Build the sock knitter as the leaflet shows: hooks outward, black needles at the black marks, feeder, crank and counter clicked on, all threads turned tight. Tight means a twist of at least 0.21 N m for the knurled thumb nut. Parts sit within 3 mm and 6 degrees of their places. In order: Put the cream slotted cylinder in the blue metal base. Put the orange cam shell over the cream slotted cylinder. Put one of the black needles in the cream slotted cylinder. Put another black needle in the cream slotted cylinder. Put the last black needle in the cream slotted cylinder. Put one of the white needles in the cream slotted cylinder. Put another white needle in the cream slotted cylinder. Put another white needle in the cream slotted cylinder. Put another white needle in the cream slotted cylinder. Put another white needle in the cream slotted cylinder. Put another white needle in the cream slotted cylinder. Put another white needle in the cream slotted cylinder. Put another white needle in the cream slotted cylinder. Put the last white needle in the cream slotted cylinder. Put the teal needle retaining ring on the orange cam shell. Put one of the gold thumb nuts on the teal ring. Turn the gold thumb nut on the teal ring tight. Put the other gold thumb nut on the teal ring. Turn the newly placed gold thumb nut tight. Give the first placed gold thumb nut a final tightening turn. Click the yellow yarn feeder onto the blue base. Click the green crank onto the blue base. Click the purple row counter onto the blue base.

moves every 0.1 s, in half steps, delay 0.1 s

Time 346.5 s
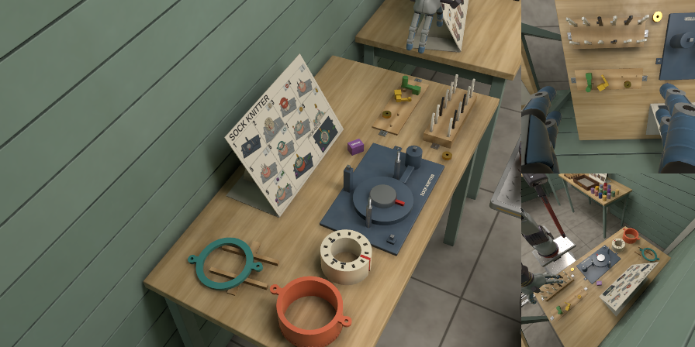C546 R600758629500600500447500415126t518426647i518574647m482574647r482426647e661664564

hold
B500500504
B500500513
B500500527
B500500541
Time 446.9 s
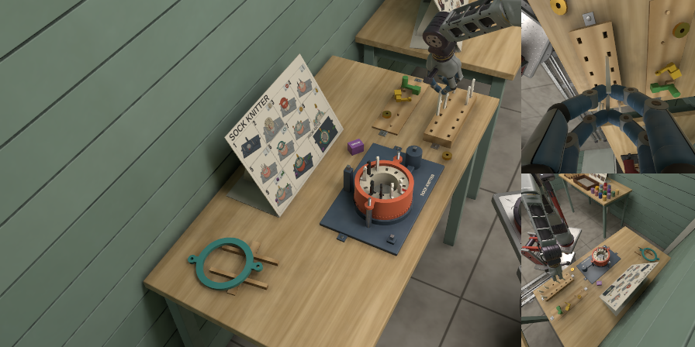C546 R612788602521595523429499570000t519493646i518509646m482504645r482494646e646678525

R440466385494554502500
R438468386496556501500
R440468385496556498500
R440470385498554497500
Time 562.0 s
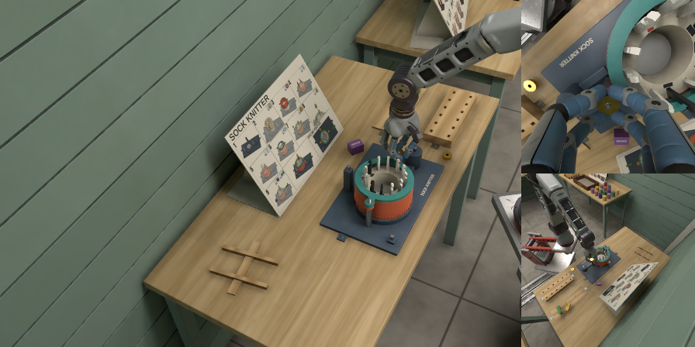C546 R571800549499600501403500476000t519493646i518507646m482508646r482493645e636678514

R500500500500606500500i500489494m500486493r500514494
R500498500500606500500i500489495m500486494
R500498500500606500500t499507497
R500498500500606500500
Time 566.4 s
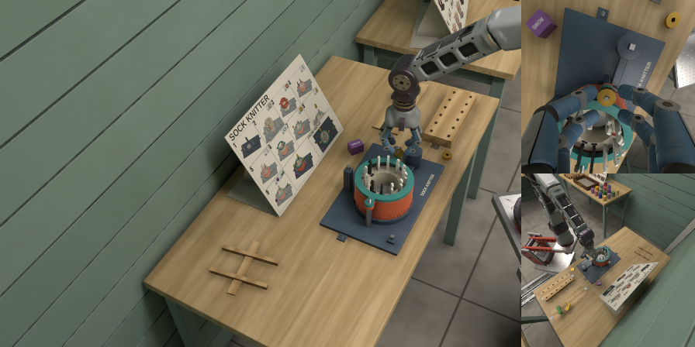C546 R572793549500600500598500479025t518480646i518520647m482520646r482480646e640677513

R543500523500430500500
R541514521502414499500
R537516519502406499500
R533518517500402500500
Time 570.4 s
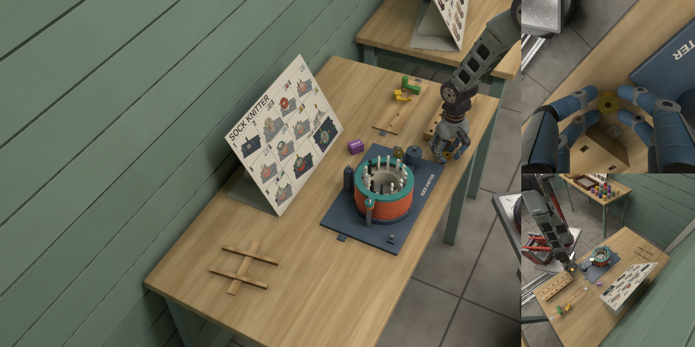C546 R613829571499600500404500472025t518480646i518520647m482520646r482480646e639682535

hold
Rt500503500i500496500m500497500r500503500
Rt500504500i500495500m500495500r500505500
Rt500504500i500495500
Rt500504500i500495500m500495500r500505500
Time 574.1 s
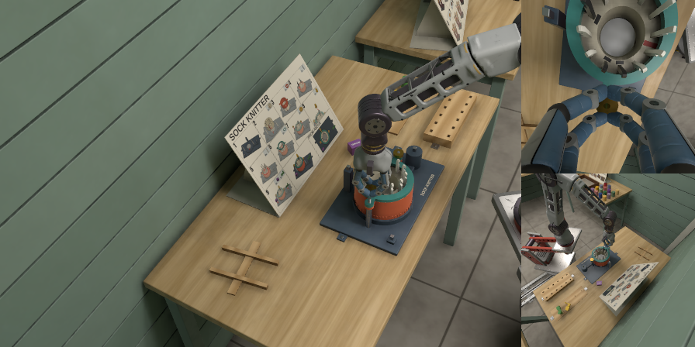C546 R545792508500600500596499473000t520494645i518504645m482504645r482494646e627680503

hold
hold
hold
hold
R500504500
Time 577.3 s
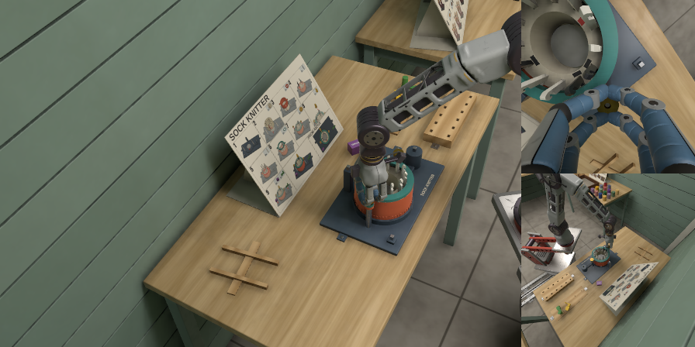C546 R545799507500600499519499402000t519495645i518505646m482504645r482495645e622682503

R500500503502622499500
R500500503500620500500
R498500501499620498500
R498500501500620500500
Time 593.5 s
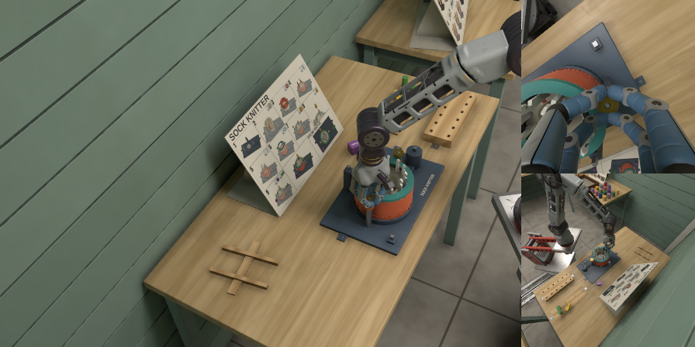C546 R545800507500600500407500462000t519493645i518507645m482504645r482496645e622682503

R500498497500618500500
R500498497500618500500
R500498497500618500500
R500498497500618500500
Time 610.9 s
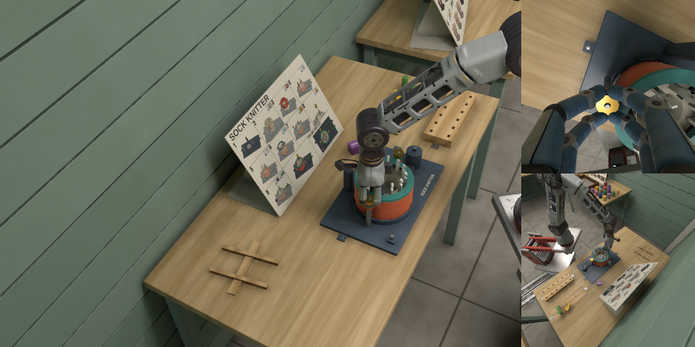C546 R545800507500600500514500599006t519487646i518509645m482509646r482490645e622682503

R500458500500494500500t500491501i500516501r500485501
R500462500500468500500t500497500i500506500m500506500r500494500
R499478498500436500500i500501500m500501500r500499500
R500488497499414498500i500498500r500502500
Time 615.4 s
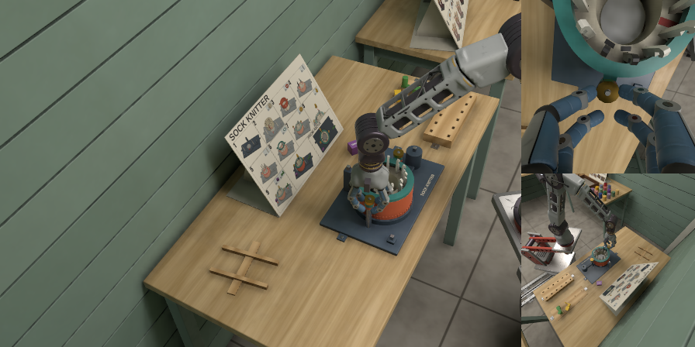C546 R544800503500600500596500473024t518480647i518520646m482512644r482490644e621683501

R498498501498522501500t500532483i500457474m500472481r500528481
R495500504500534500500i500458475m500472482r500527482
R495500504500540500500
R495500504500540500500
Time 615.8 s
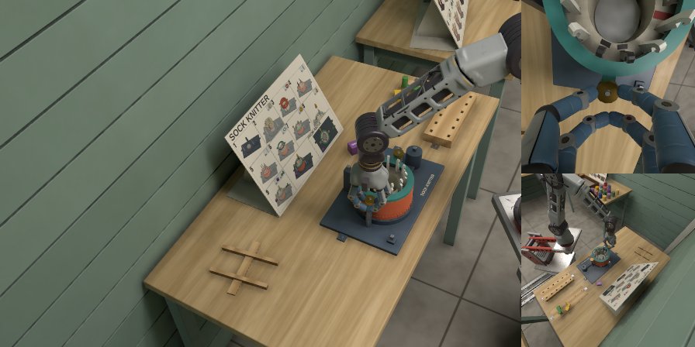C546 R543800503499600499592500461021t518482646i518518646m482506641r482496641e621683501

R495498504500540500500
R495500504502540499500
R495500504500540500500
R497500502500536500500
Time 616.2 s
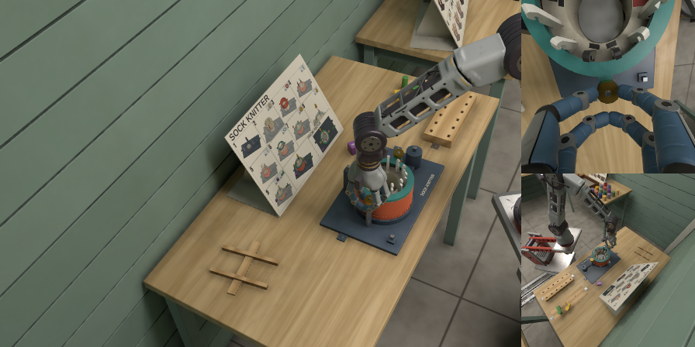C546 R542800504499600500578500437021t517482646i518519646m482506641r482496641e620683501

R497498502500526500500
R498500501500518500500
R498500501500514500500
R498498501500514500500
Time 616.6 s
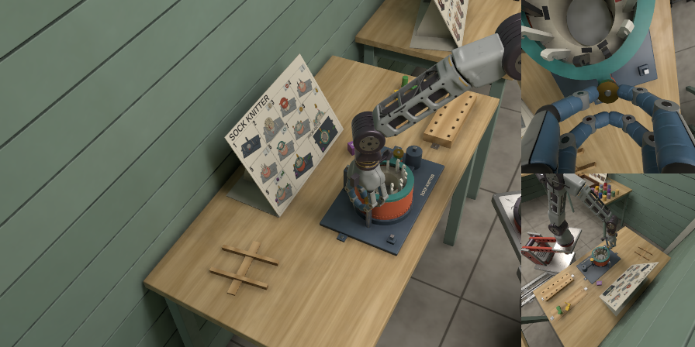C546 R542800504499600500565500424021t517482646i518519646m482506641r482496641e619683502

R498500501500516500500
R500500503500516500500
R500500503500514500500
R498500501500514500500
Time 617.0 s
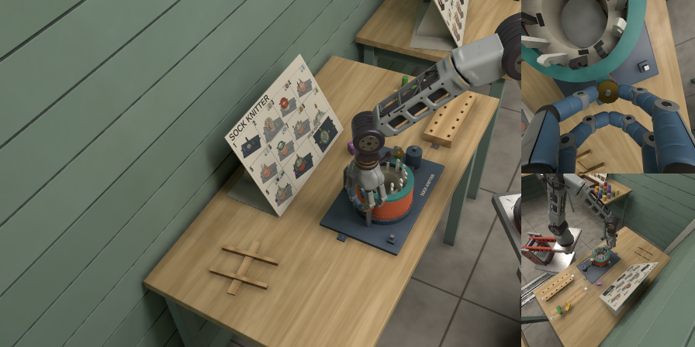C546 R541800504499600500557500418021t517482646i518519646m482506641r482496641e619683502

R498500501500516500500
R498500501500516500500i499458475
R500500503500516500500i499458475
R500498503500516500500i499458475
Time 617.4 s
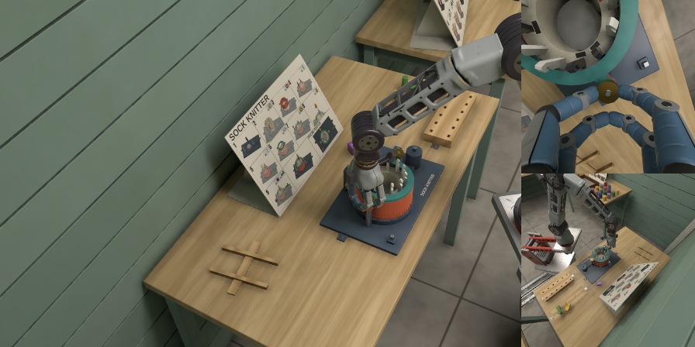C546 R541800505499600500550500413021t517482646i518519646m482506641r482496641e619683502

R501498502500516500500i498458475
R498500501500514500500i498458475
R498500501500514500500i498458475
R498500501500516500500i498458475
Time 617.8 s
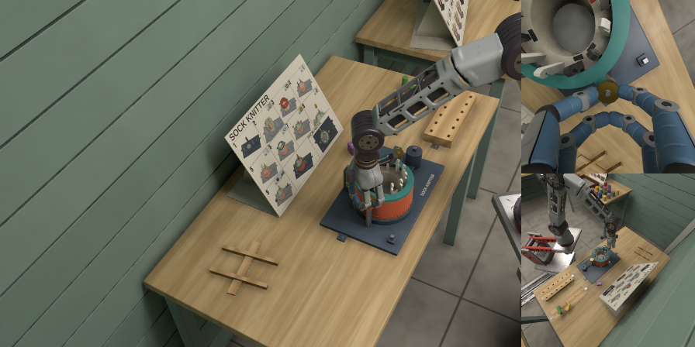C546 R541800505499600500542500409021t517482646i518519646m482506641r482496641e619683502

R500498503500516500500i498458475
R500500503500516500500i498458475
R500500503500516500500i498458474
R498500501500516500500i497458474
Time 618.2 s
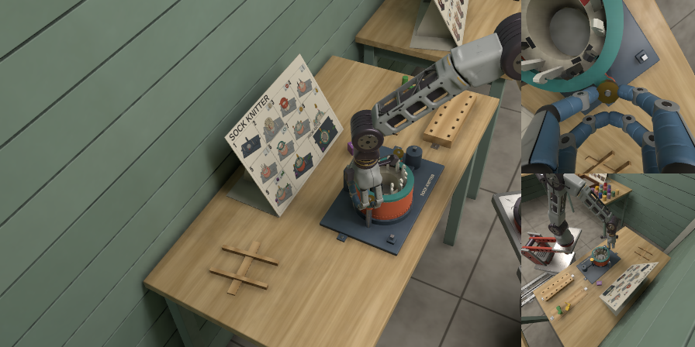C546 R541800506499600500533500406021t517482646i518519646m482506641r482496641e619683502

R498500501500516500500i497458474
R500500503500516500500i497458474
R500500500500498500500t503531483i497458474
R502500499500492500500i497458474
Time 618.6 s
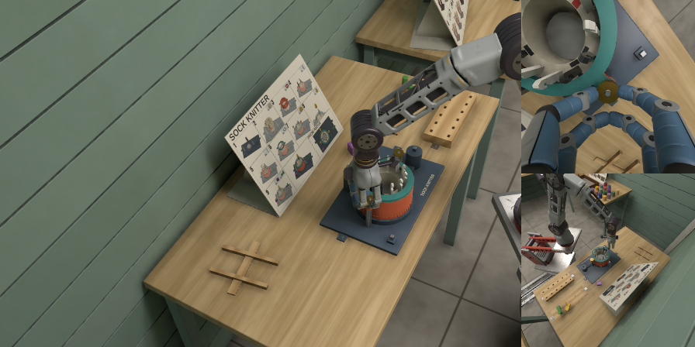C546 R541800506499600500524500403021t517482646i518519646m482506641r482496641e619684502

Ri497458474
R500500500i497458475
Ri497458475
Rt501521491i497470486m500481490r500519490
Rt500505498i499492498m500495498r500505498
Rt500499500i500500501m500501500r500500499
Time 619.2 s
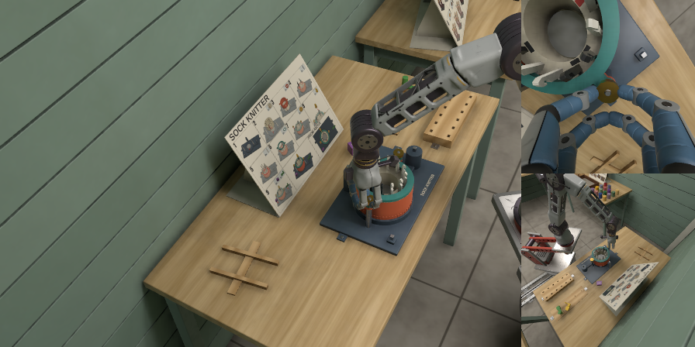C546 R541800506499600500529500404022t518482646i518519646m482506642r482496641e619684502

Ri500501500r500500499
Rt500500499r500500499
Rt500500499i500500499m500500499r500499500
Rt500497500i500502499m500502500r500497500
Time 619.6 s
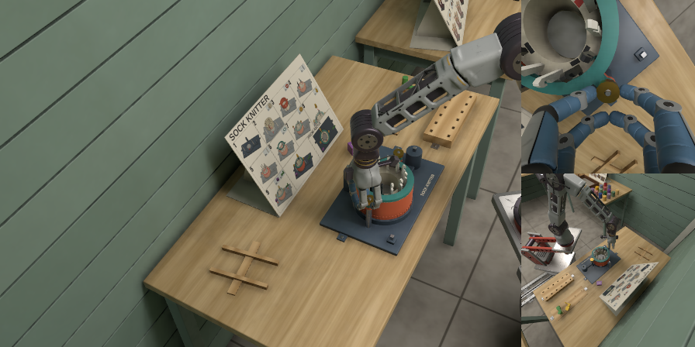C546 R541800506499600500528500404027t517479646i518522647m482508642r482494642e619684502

Rt501494500i500505499m500511502r500489502
Rt501494501i500506500m500513504r500486504
Rt501497501i500503501m500513504r500486504
R500492500t500501501i500500501m500509503r500490503
R500470500t500502500m500505501
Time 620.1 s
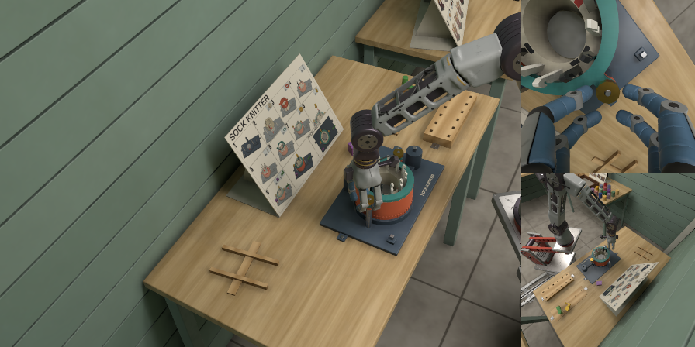C546 R541800506499600500528500404038t518473647i518527646m482519645r482481645e619684502

R504448505500502500500r500497501
R513440520500510500500
R526444543500528500500m500501500
R541460570500556500500r500499500
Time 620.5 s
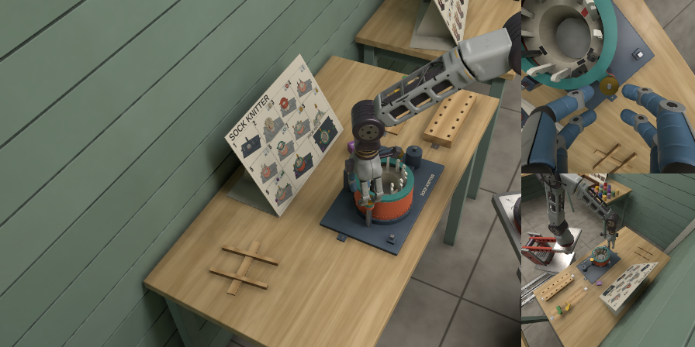C546 R542792507499600500525500403034t518475647i518525647m482524646r482476647e624681502

R553478586499582498500
R557492595499594498500
R558500596499598498500
R558506596502598499500
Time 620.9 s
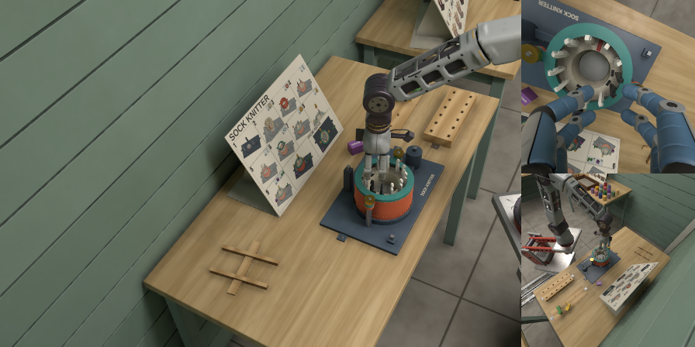C546 R551786523499600499475499403034t518475647i518525647m482525646r482475647e633678507

R558514596502596499500
R558520596502590499500
R554528590500578497500
R540540565502548499500
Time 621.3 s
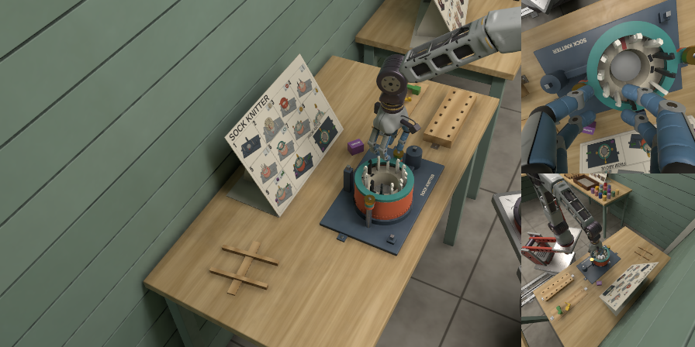C546 R563789543499600499420499440034t518475647i518525647m482525646r482475647e638677511

R525550539502522499500
R511548517
R502540506
R499522498
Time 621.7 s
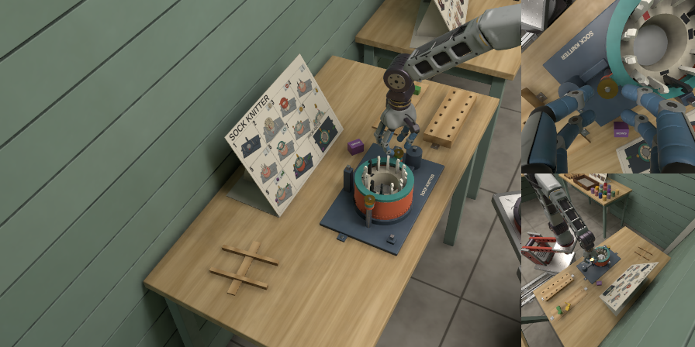C546 R569797553500600499408500460034t518475647i518525647m482525646r482475647e635679516

hold
hold
hold
Rt500503500i500497500m500498500r500502500
Rt500505500i500494500m500495500r500506500
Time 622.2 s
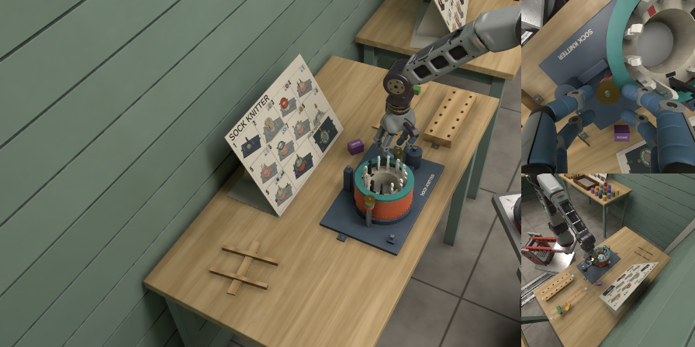C546 R569800553500600500409500459034t518475647i518525647m482525646r482475647e634679517

Rt500505500m500491500r500509500
Rt500505500i500494500m500496500r500505500
Rt500501500i500499500m500495500r500505500
Rt500508497i500488495m500491496r500510496
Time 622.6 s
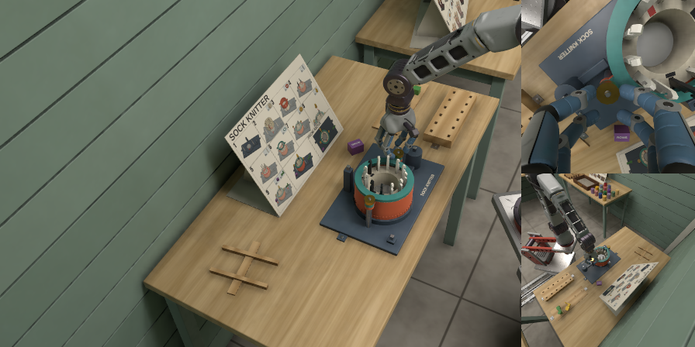C546 R569800553500600500409500459026t518479647i518521647m482518646r482482647e634679517

Rt500520491i500471486m500474488r500526487
Rt500530484i500458475m500463477r500537477
R500498500500504500500t500531484i500457474m500469480r500531480
R501498502500516500500i500457474m500473482
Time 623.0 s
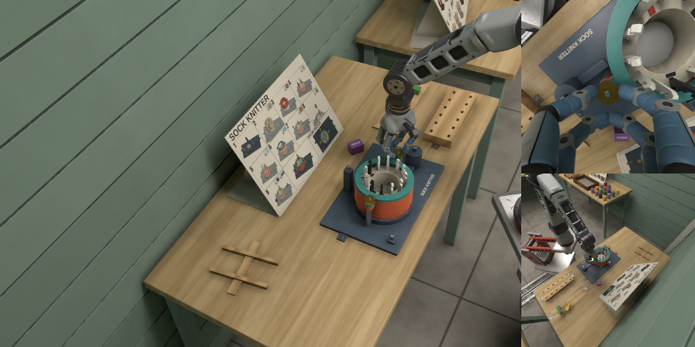C546 R569800553500600500409500459023t519481646i518520646m482505641r482495641e634679517

R504498502500530500500t500531484m500473483r500527483
R505498504500538500500
R505498504500540500500
R506498501498540501500
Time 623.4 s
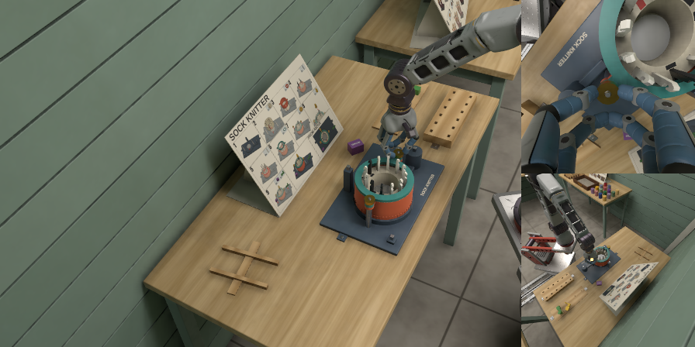C546 R570800553500600500403500476021t518482646i518519646m482505641r482496641e634679517

R506498501498540501500
R506498501500540500500
R504498499500538500500
R504498499500528500500
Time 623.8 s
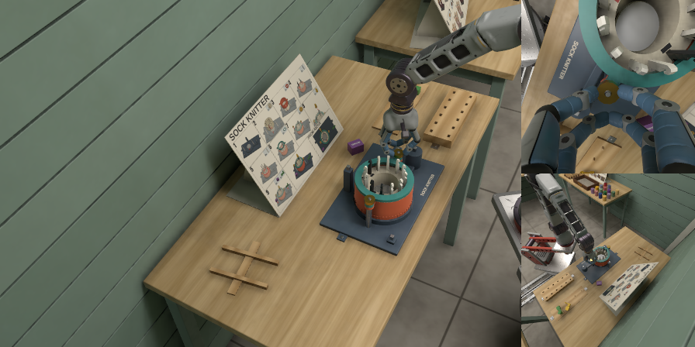C546 R571800553500600500400500503021t518482646i518519646m482505641r482496641e635679517

R502498499500520500500
R502498499500514500500
R502498499500514500500
R503498500500516500500
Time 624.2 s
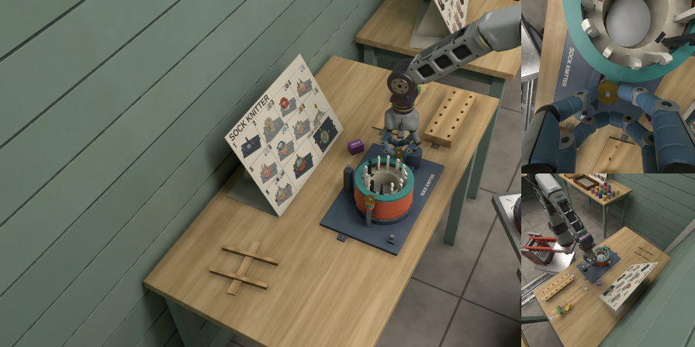C546 R571800553499600500402499518021t517482646i518519646m482505641r482496641e636679516

R503498500500516500500
R502498499500514500500
R502498499500514500500
R502500499500516500500
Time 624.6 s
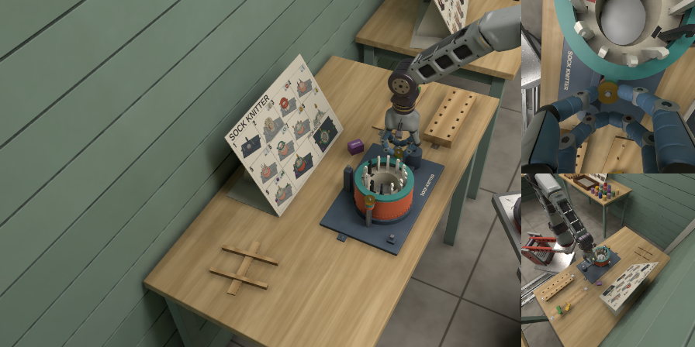C546 R572800553500600500404499528021t517482646i518519646m482505641r482496641e636678516

R502500499500516500500
R502498499500514500500
R502498499500514500500
R502500499498516501500
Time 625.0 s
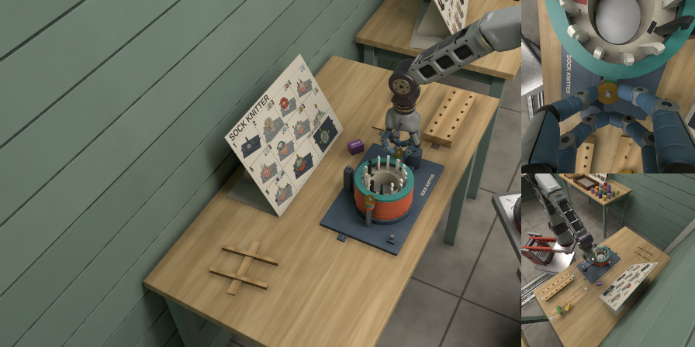C546 R572800553500600501407499536021t517482646i518519646m482505641r482496641e636678516

R502500499498516501500
R503498500500516500500i499458475m500473482
R503498500500516500500i499458475
R502498499500516500500i499458475
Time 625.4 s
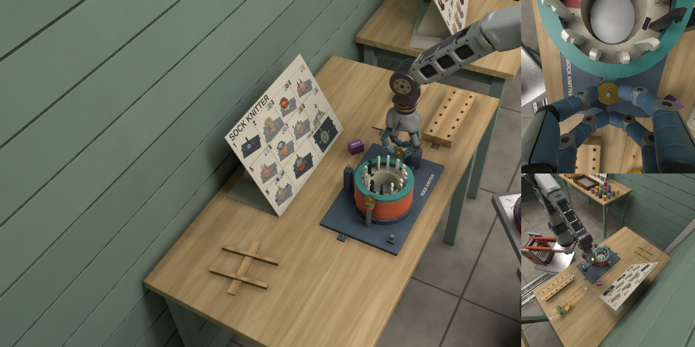C546 R573800553499600500410499545021t517482646i518519646m482505641r482496641e637678516

R502500499500514500500i498458475
R502500499500514500500i498458475
R502498499500516500500i498458475
R502498499500516500500i498458475
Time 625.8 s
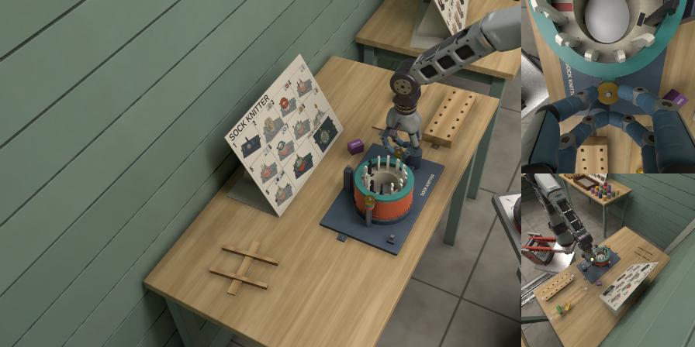C546 R573800553499600500415499552021t517482646i518519646m482505641r482496641e637678516

R502500499500516500500i498458475
R502500499500516500500i498458475
R502498499500516500500i498458475
R502498499500516500500i498458475
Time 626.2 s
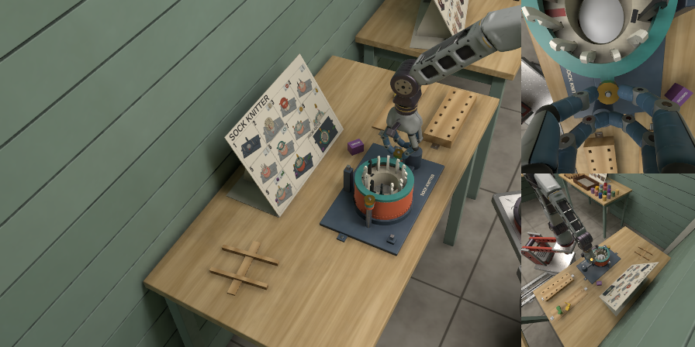C546 R573800552499600500420499560021t517482646i518519646m482505641r482496641e637678515

R502500499500516500500i498458475
R502500499500516500500i497458475
R502498499500516500500i497458475
R500500500500500500500i497458475
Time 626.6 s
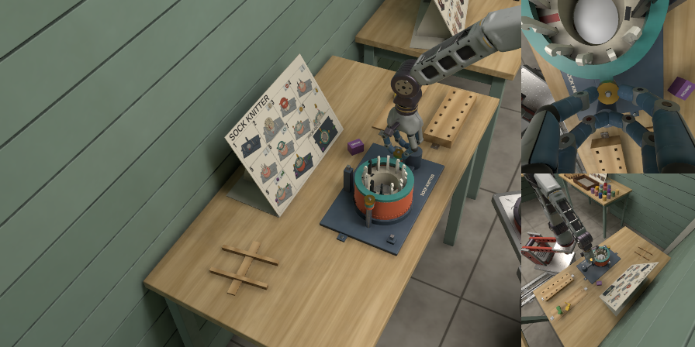C546 R574800552500600501427499568021t517482646i518519646m482505641r482496641e638678515

Ri497457475
Ri497457475
Ri497458475
Ri497457475
Rt502529485i498459477m500474483r500526483
Rt501515494i498478491m500486493r500513493
Rt499500500i500499500m500499500r500501500
Rt500499500i500501500m500501500r500499500
